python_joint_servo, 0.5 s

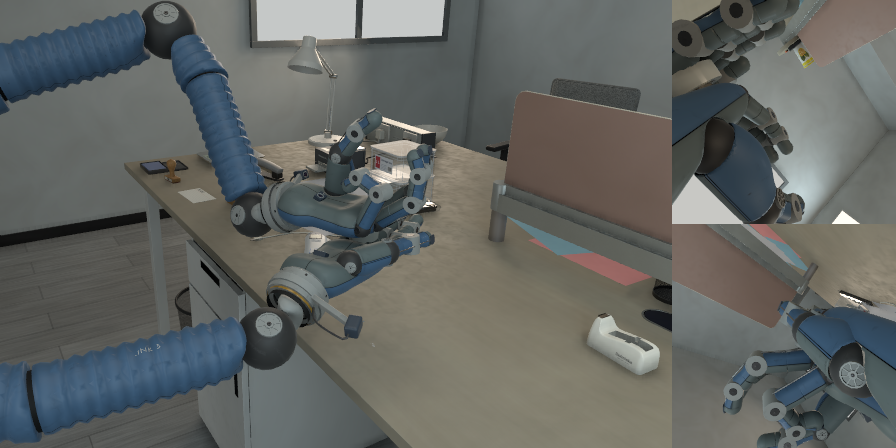R joints 55 -15 140 42 146 38 -113, 836 335 350, 17 49 86, 25 82 -51, 45, tips 92 165 119, 46 229 154, 8 245 163, -30 230 157. L joints 115 39 27 100 -51 74 161, 852 330 406, 46 -20 86, -83 24 50, 64, tips 27 -30 198, 42 -120 200, 11 -120 199, -18 -64 107. Torso joints 178. Camera 968 -557 625, -21 91 -37, 97 23 2
right.servo_j([0.952, -0.261, 2.449, 0.737, 2.542, 0.671, -1.972])
right.gripper.move(0.045)
right.move_thumb(0.092, 0.165, 0.119)
right.move_index(0.046, 0.229, 0.154)
right.move_middle(0.008, 0.245, 0.163)
right.move_ring(-0.030, 0.230, 0.157)
left.servo_j([2.003, 0.686, 0.465, 1.749, -0.898, 1.288, 2.802])
left.gripper.move(0.064)
left.move_thumb(0.027, -0.030, 0.198)
left.move_index(0.042, -0.120, 0.200)
left.move_middle(0.011, -0.120, 0.199)
left.move_ring(-0.018, -0.064, 0.107)
torso.move(0.178)

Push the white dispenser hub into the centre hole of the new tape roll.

right.servo_j([0.951, -0.256, 2.438, 0.797, 2.549, 0.607, -1.909])
right.move_middle(0.008, 0.243, 0.165)
right.move_ring(-0.031, 0.229, 0.158)
left.servo_j([1.908, 0.666, 0.493, 1.684, -0.931, 1.375, 2.830])
left.gripper.move(0.063)
left.move_middle(0.011, -0.120, 0.200)
left.move_ring(-0.018, -0.064, 0.106)
